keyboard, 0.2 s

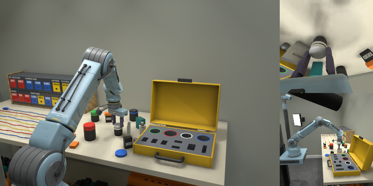R -141 481 1123, 0 100 0, -79 0 61, 42. Base. Camera 544, -1 27 96, 100 2 0

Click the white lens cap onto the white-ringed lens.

> a1 f5 x9
